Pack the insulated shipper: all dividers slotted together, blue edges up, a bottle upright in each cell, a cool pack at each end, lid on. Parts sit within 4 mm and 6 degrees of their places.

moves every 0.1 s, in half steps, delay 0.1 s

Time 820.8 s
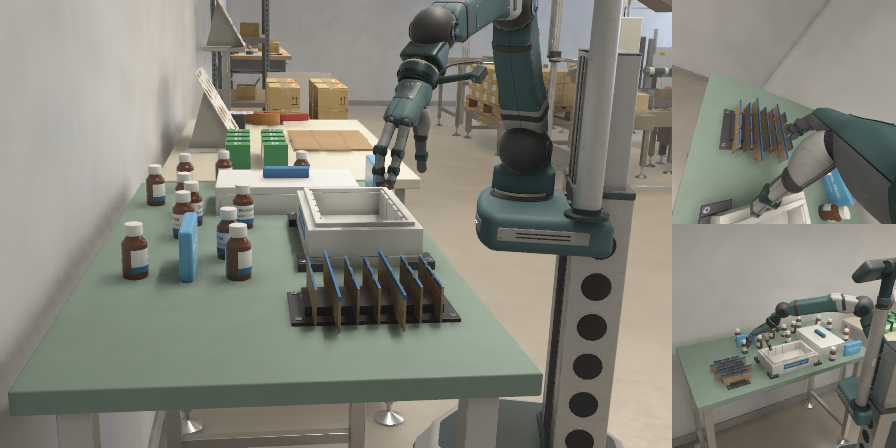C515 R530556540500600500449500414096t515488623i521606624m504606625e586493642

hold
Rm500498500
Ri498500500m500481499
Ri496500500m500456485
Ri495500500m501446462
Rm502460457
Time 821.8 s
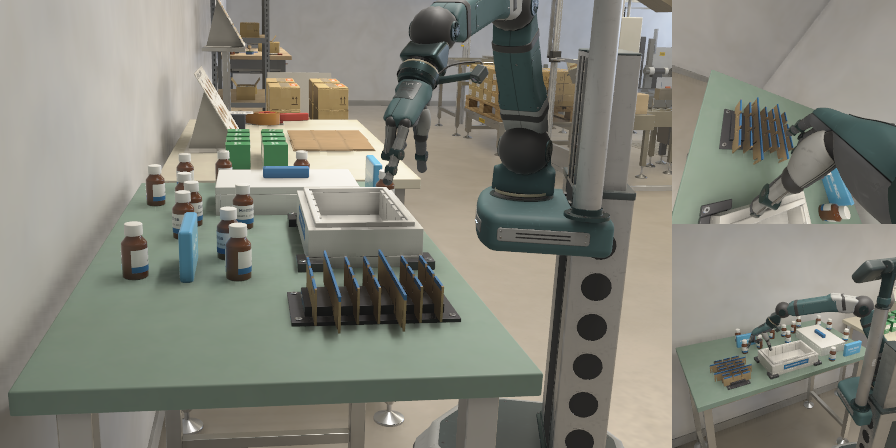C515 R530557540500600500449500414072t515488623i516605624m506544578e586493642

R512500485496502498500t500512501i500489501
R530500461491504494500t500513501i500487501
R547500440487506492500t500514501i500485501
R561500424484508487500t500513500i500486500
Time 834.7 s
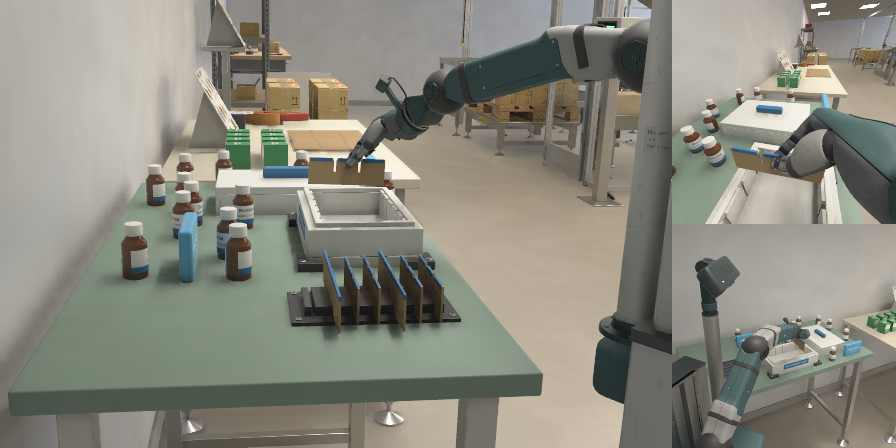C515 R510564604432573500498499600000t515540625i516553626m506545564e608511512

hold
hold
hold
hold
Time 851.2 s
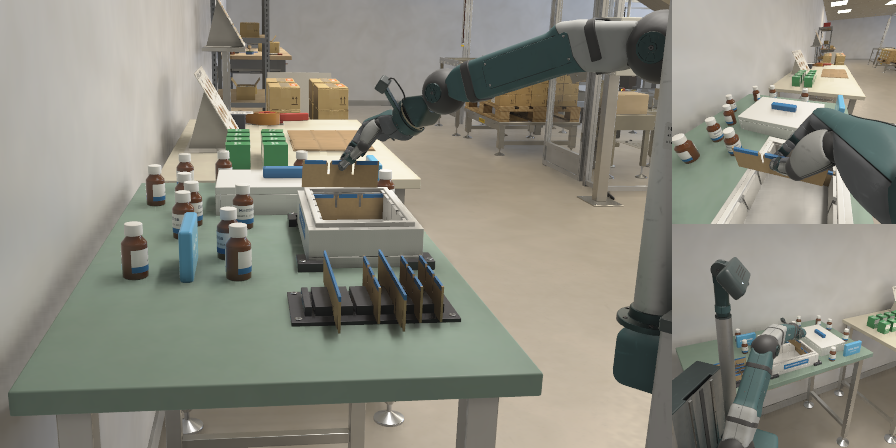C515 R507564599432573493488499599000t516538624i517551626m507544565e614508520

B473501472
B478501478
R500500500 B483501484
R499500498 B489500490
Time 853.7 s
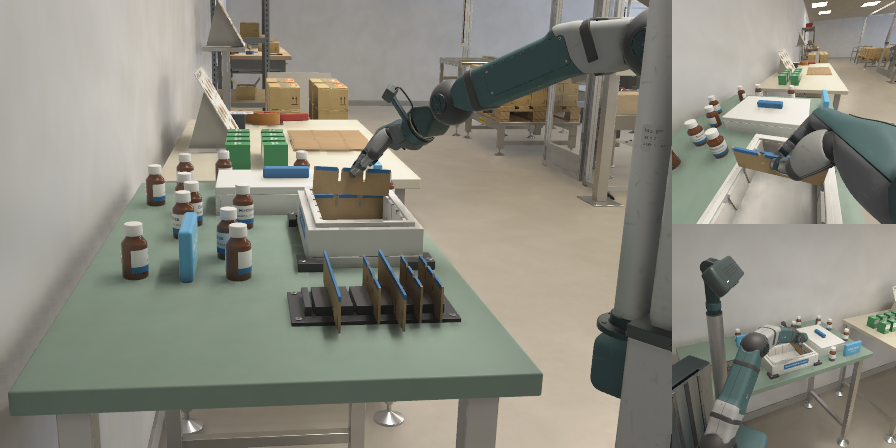C515 R511569600431572499497499600000t516538624i517551626m507544565e610507511

R507516500
R503526501
R500520500
R500508500
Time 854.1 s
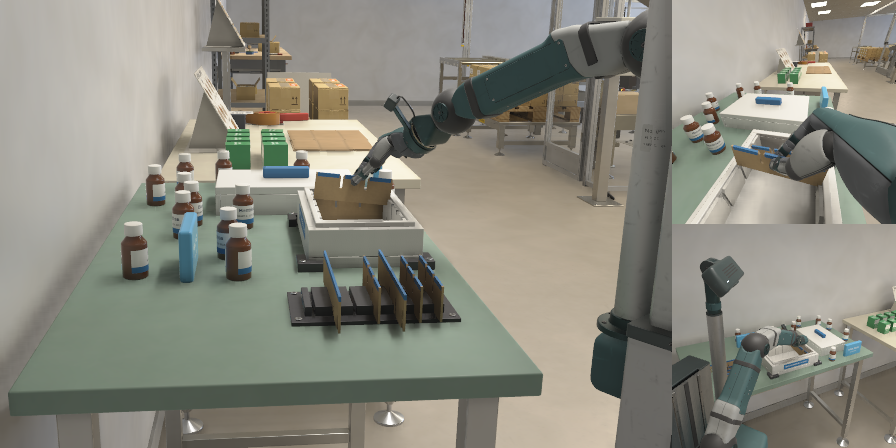C515 R512573600431572499498499600000t516538624i517551626m507544565e609508512

hold
hold
R500518500
R498534501
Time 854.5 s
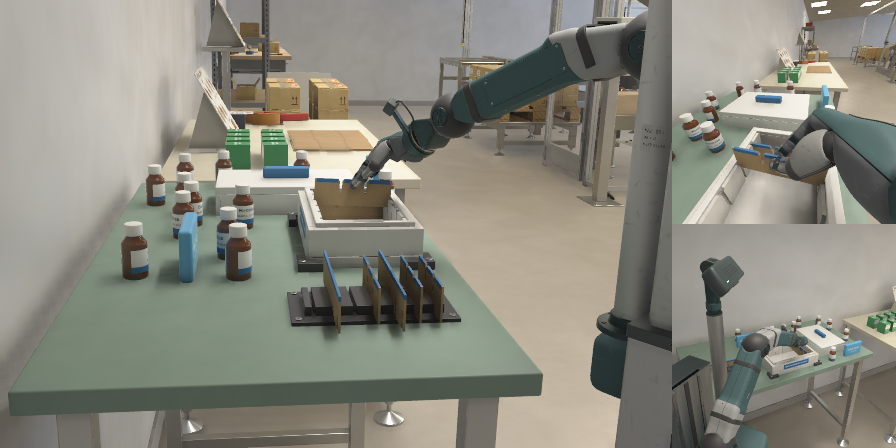C515 R512574600431572499497499600000t516538624i517551626m507544565e609508512

R498544501
R497538499
R497526499
R500514500t501506498i500498499
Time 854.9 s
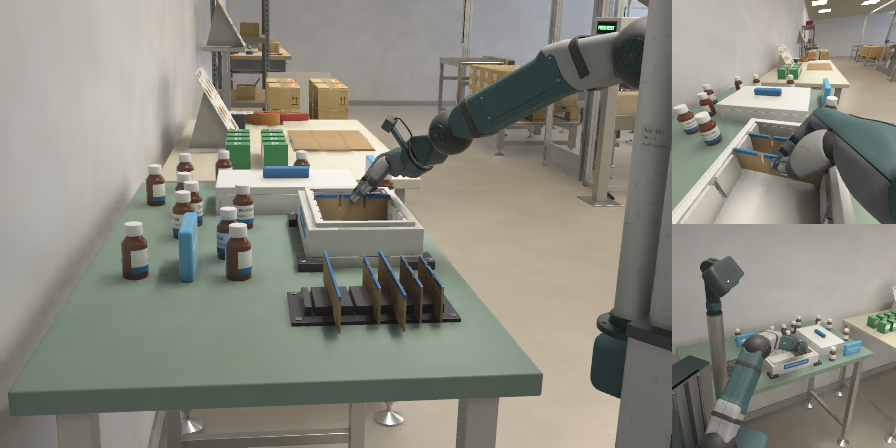C515 R512581600431572499497499600000t516538624i517551626m507544565e607511514

Rt500502500i500499500
Rt500499500i500501500
R500502500t500497500i499504501
Rt500495500i499506501
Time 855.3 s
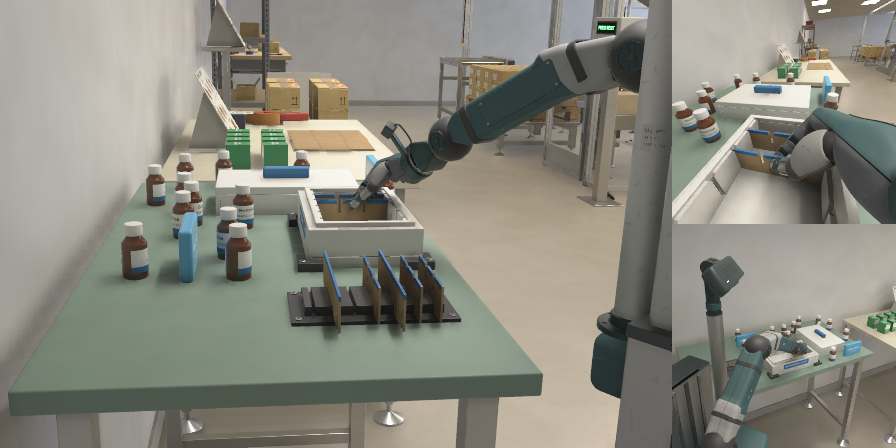C515 R512583600431572499497499600000t516536625i517551625m507544565e607511514

Rt500494500i498515501m500499504
Rt499497500i498513501m500500506
Rt500501500i500504499m500500506
Rm500500505
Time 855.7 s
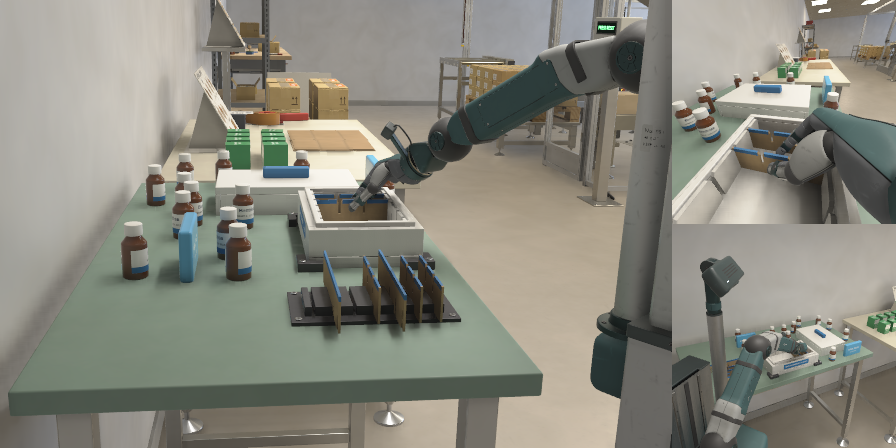C515 R512584600431572499497499600007t516531625i515562627m507543568e607512514

Rt500502500
hold
Rm500500501
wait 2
R500474500
R505452497
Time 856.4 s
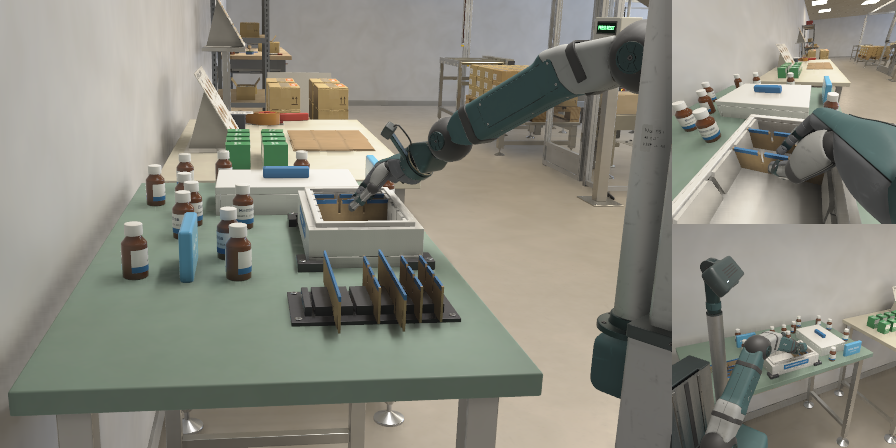C515 R512583600431572499497499600004t516533625i516561626m507543574e607511514

R534452483499500498500
R562468471498502494500
R564482470
R548494475499500496500
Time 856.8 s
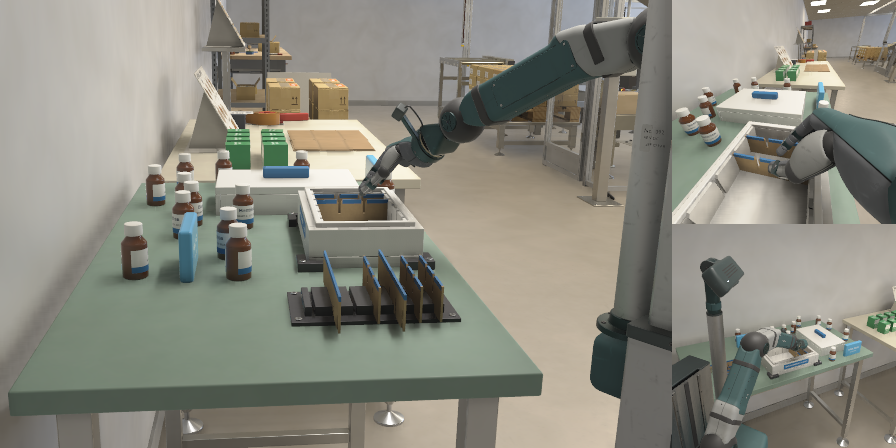C515 R518575597432573499498500600004t516533625i516561626m507543574e612504509

R526500488499500496500
R509500496
hold
hold
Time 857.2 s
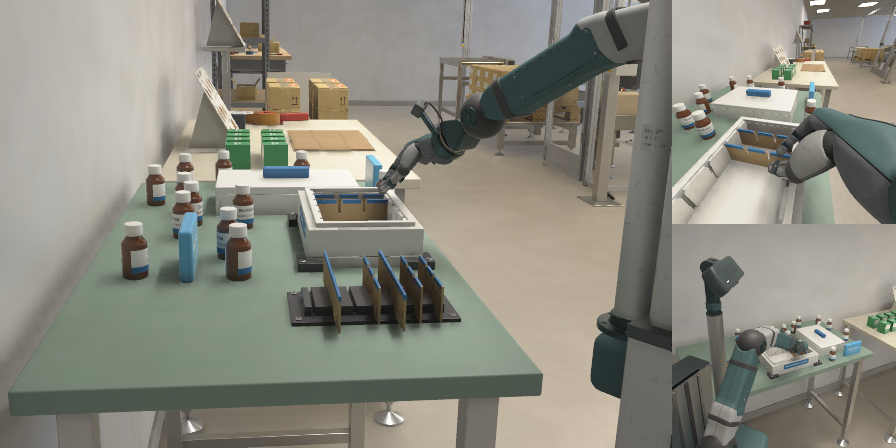C515 R525574594434575499499500600004t516533625i516561626m507543574e617500506

hold
B503500503
B507500509
B513500516
B518500522
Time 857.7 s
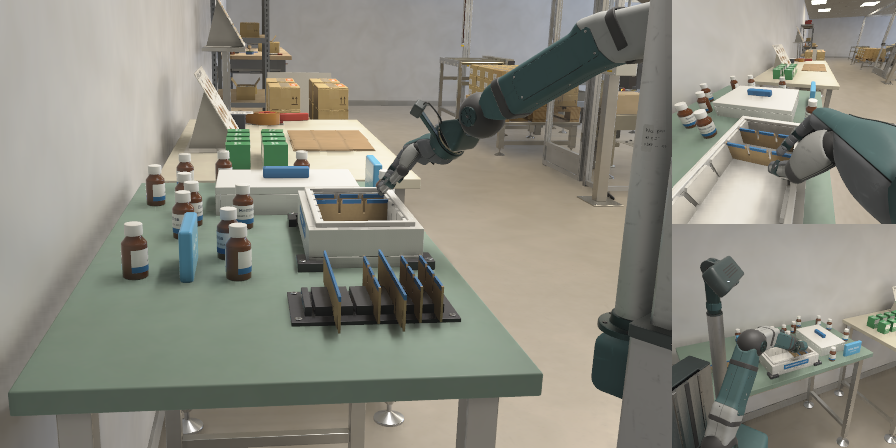C515 R524574594434575498497500600004t516533625i516561626m507543574e617500507

R500500500 B523501528
B528501534
R499500498 B534501538
B538501544
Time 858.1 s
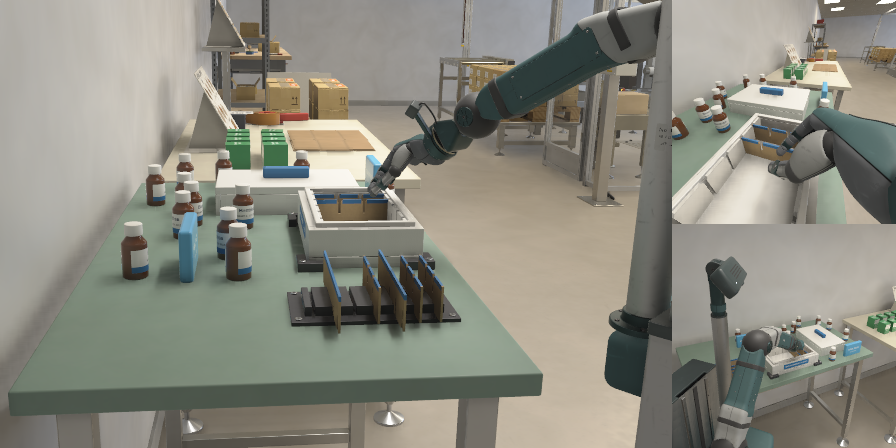C515 R520574590434575493489500599004t516533625i516561626m507543574e620500511

B542502551
R498500497 B547502557
B551503560
R501500502500500500500 B554503566
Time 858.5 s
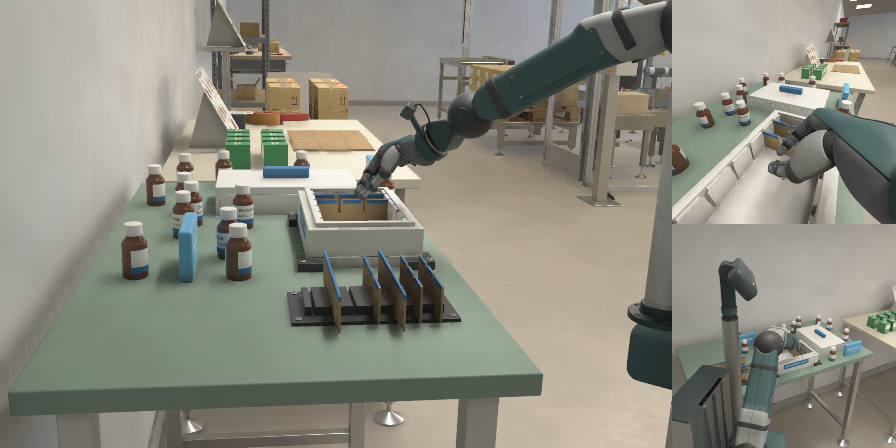C515 R513574583437575482472500596004t516533625i516561626m507543574e626500524

B557504570
B561504573
B564504575
R500500500 B565505578
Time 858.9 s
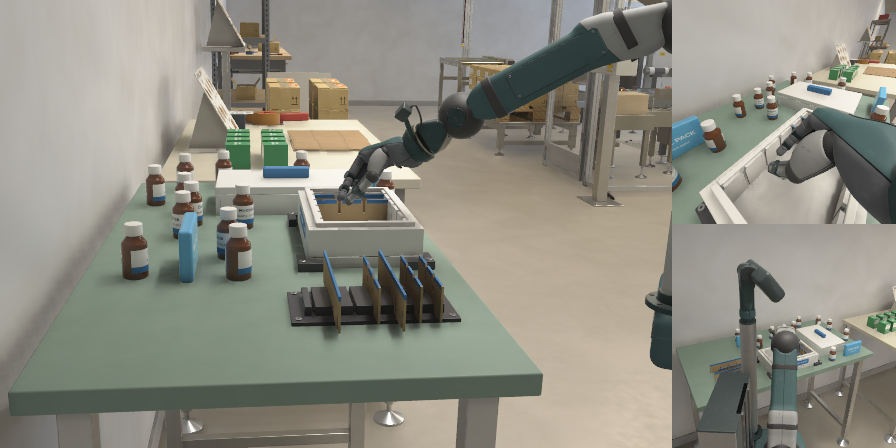C515 R507574572442575469452500588004t516533625i516561626m507543574e629500539

B567505582
B568505582
B570506583
B570506585
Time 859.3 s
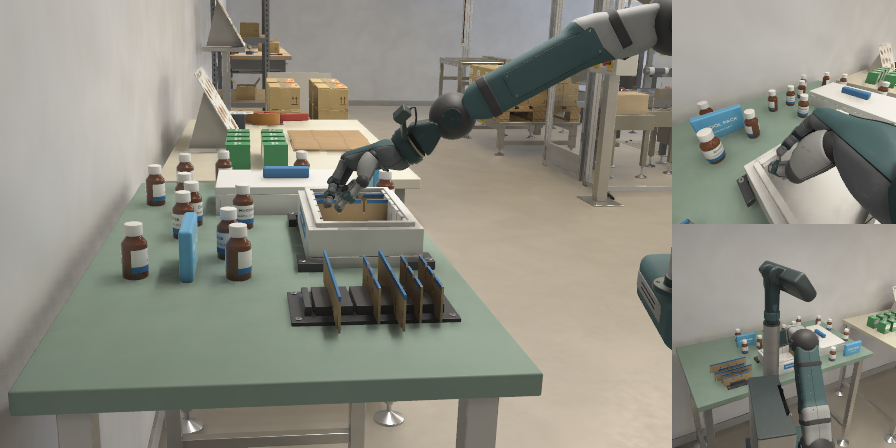C515 R503574559450575457434500575004t516533625i516561626m507543574e629500551

B570506584
B570506583
B570506583
B569506582
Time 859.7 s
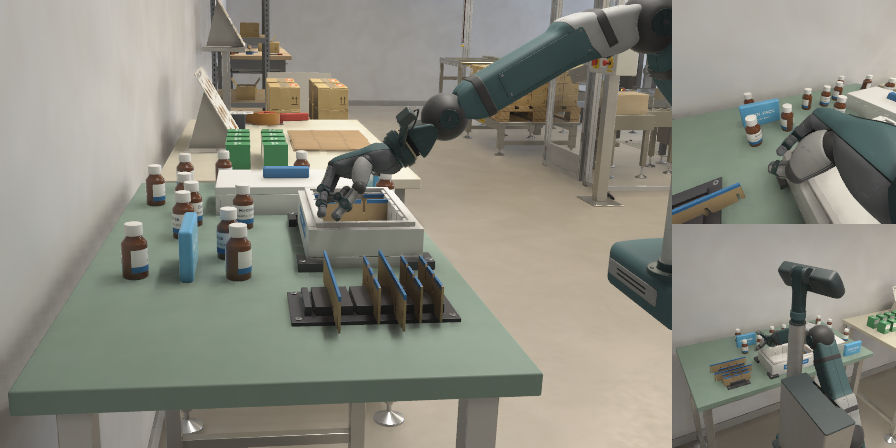C515 R501574544463575445417500556004t516533625i516561626m507543574e626500569

B568506580
B565505577
B563505575
B561505573
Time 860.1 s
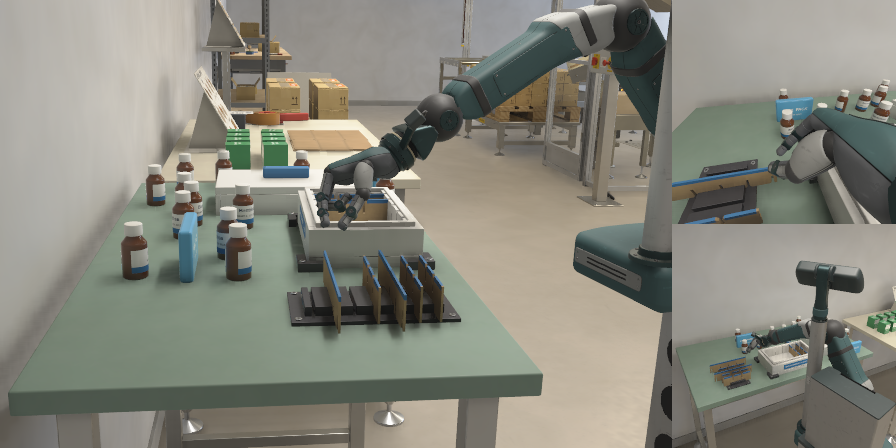C515 R504574530477575438406500534004t516533625i516561626m507543574e618500584

B558505569
B555504564
B551504558
R500500500 B547503554
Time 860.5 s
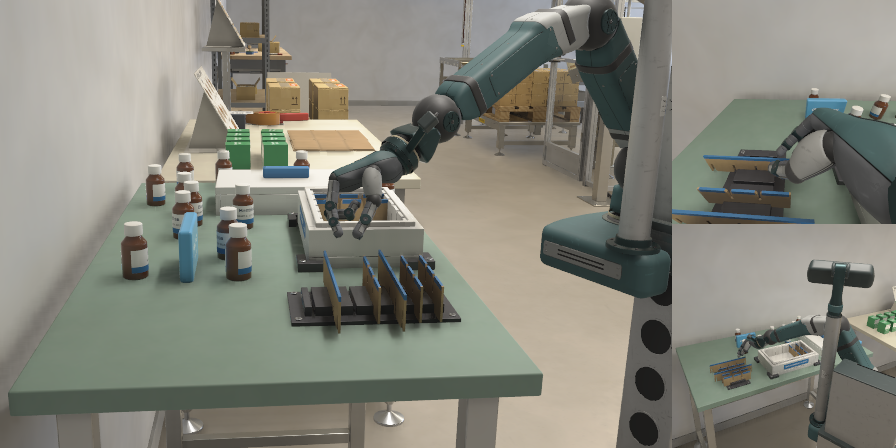C515 R509574516493575434401500510004t516533625i516561626m507543574e606500598

B543503548
R500498500 B539502543
B534502537
R500500500 B528502531
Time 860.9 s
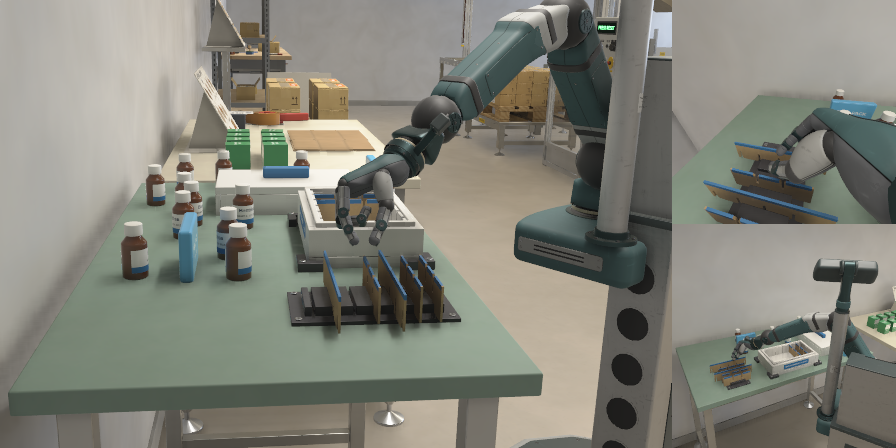C515 R514574509502575434400500496004t516533625i516561626m507543574e600500603

B523501524
R501500502 B519501517
R498498504 B514501513
B509501508
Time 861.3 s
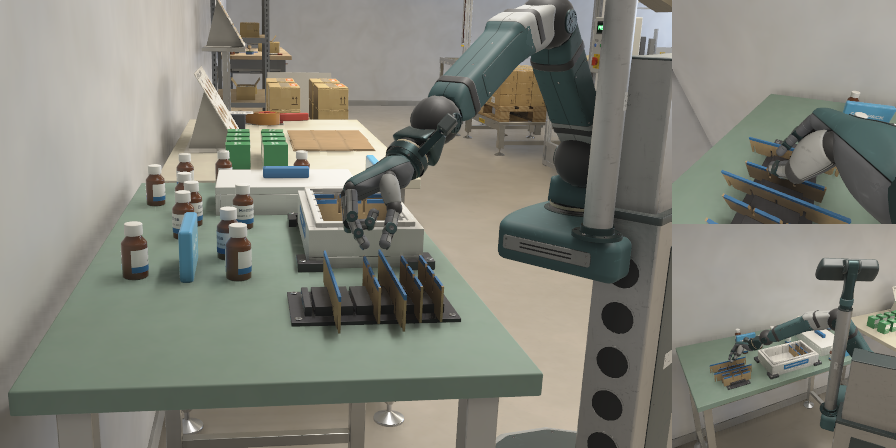C515 R517574506508575434401500488004t516533625i516561626m507543574e595500606

R502500499
hold
hold
hold
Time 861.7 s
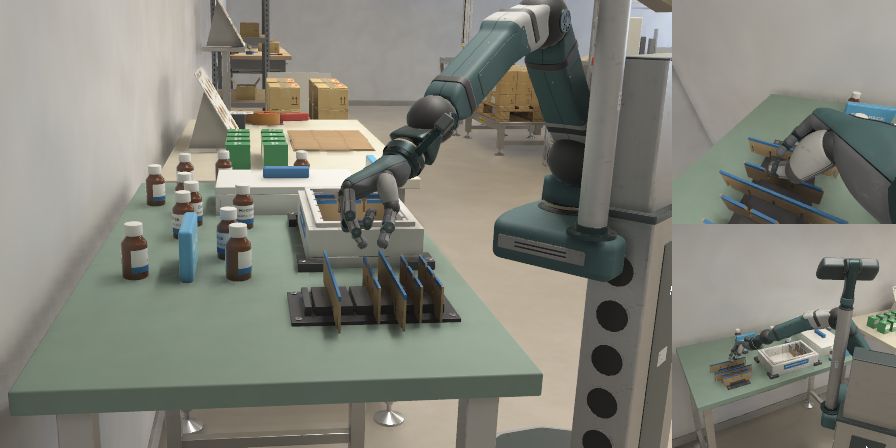C515 R516574506509575435401500487004t516533625i516561626m507543574e593500608

hold
hold
hold
hold
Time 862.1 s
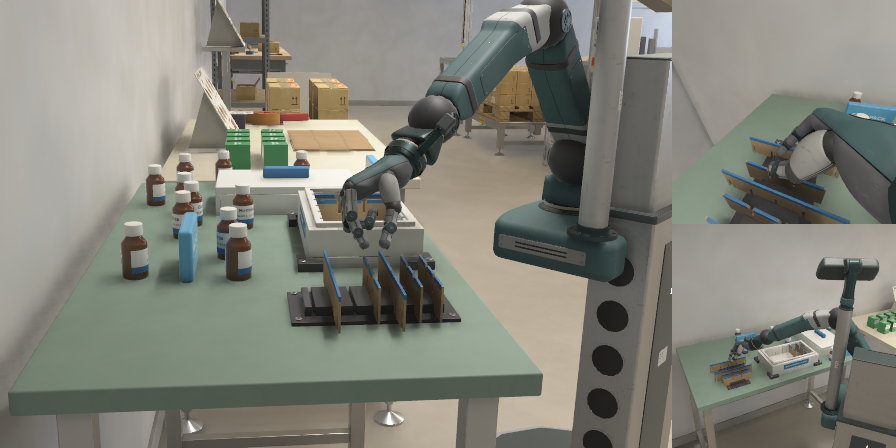C515 R517574506509575435401500486004t516533625i516561626m507543574e593500607

hold
hold
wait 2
R499524506
R497548509498502501500
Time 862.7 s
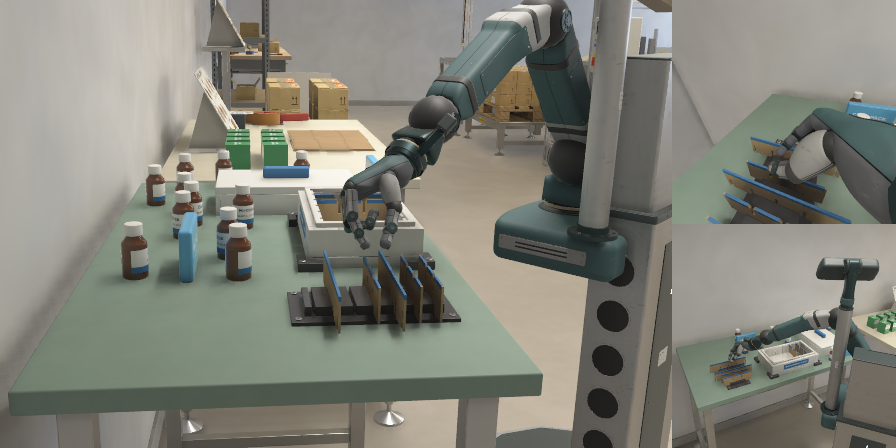C515 R517574506509575435401500486004t516533625i516561626m507543574e593500607

R496556508
R498548504t500506500i501494500
R501532502
R501518502t500506500i501493500
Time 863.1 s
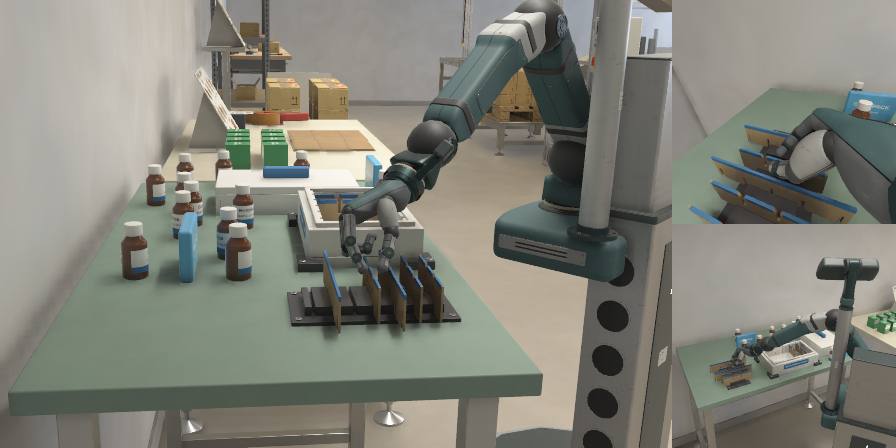C515 R516584507508575434401499487002t516534625i516559626m507543574e591503605

Rt499506499i500494499
Rt500505498i501494498
Rt500508497i501492497m500500497
hold
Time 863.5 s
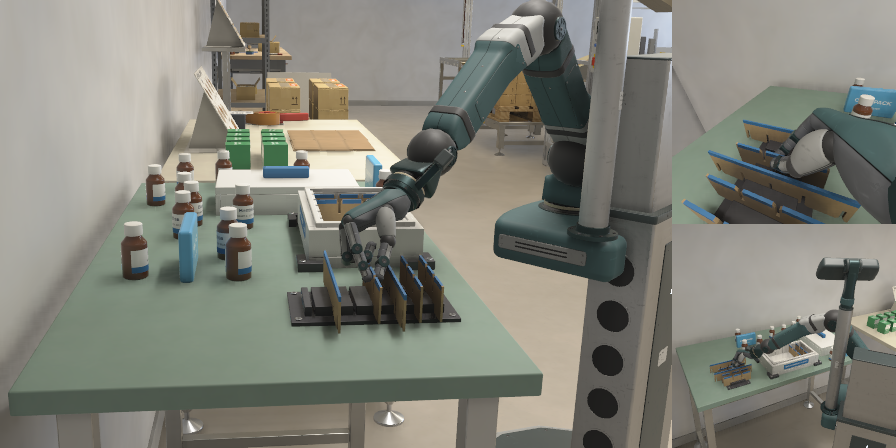C515 R517587507508575434401499487000t515539625i516554626m507543574e590503604

Rm500500497
Rm500500497
R500498500t501507498m500500497
R500484500
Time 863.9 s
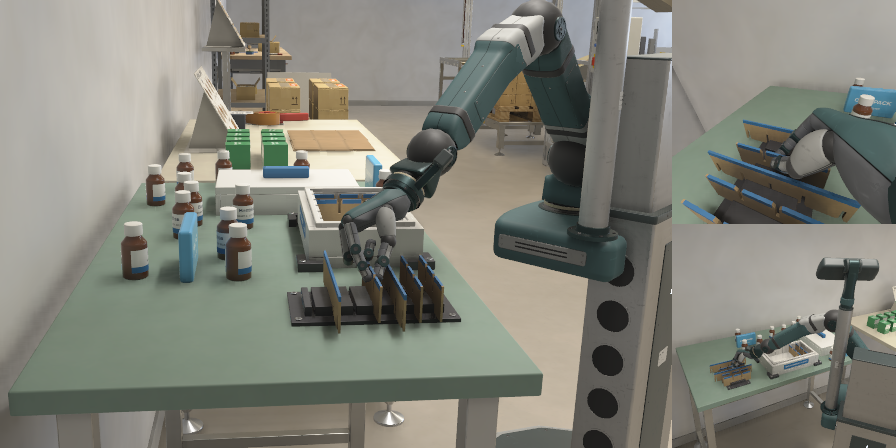C515 R516587507508575434401499487000t515540624i516554626m507544569e590503604

R500464500m500500497
R502440496
R504424488499500498500
R509420466497498499500m500501498
